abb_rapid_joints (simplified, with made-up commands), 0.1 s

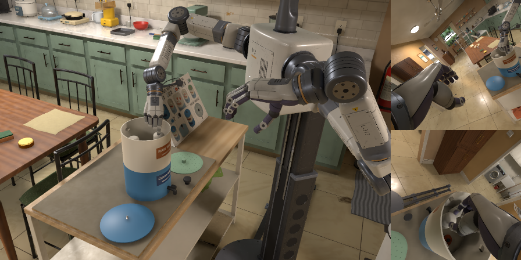R joints 102 54 -130 111 112 -26 -40, 462 -169 1096, 0 0 -100, 25 97 0, 12, tips 15 28 125, 15 66 126, 7 44 74, -10 40 66, -22 39 59. L joints -2 69 52 108 115 -89 -24, 394 428 1433, 30 -28 -91, -66 63 -41, 50, tips 15 -14 125, 21 -79 125, 4 -79 125, -13 -80 121, -27 -82 110. Torso joints 922. Base. Camera 718 1021 1776, -29 -82 -49, -95 31 3
T_ROB_R: MoveAbsJ [102.4,53.7,-130.3,111.3,112.5,-26.4,-39.9], v10, fine, tool0;
T_ROB_R: g_MoveTo 12.0;
T_ROB_R: Set_thumb [14.7,28.0,124.6];
T_ROB_R: Set_index [14.7,66.4,125.9];
T_ROB_R: Set_middle [6.7,43.5,74.2];
T_ROB_R: Set_ring [-10.0,40.4,65.8];
T_ROB_R: Set_little [-21.7,38.9,59.1];
T_ROB_L: MoveAbsJ [-2.1,69.4,52.3,108.1,114.7,-88.6,-23.9], v10, fine, tool0;
T_ROB_L: g_MoveTo 49.9;
T_ROB_L: Set_thumb [14.8,-14.3,124.7];
T_ROB_L: Set_index [21.3,-79.5,125.4];
T_ROB_L: Set_middle [3.6,-78.9,125.3];
T_ROB_L: Set_ring [-12.7,-80.0,121.4];
T_ROB_L: Set_little [-27.4,-81.7,109.6];
Set_torso [922.2];
Set_base [0.0,0.0,0.0];

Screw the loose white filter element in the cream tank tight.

T_ROB_R: MoveAbsJ [91.3,54.2,-115.1,104.8,119.6,-42.4,-61.8], v800, fine, tool0;
T_ROB_R: Set_thumb [14.7,28.1,124.6];
T_ROB_R: Set_index [14.5,66.2,125.9];
T_ROB_R: Set_middle [6.6,43.6,74.3];
T_ROB_R: Set_ring [-10.0,40.2,66.3];
T_ROB_R: Set_little [-21.4,38.9,59.2];
T_ROB_L: MoveAbsJ [-2.4,69.4,52.3,108.2,114.7,-88.4,-24.0], v20, fine, tool0;
T_ROB_L: g_MoveTo 49.8;
T_ROB_L: Set_thumb [14.7,-14.4,124.7];
T_ROB_L: Set_index [21.3,-79.4,125.4];
T_ROB_L: Set_middle [3.7,-78.6,125.3];
T_ROB_L: Set_ring [-12.6,-80.0,121.6];
T_ROB_L: Set_little [-27.5,-81.8,109.5];
Set_torso [923.2];
Set_base [-0.1,0.0,0.0];
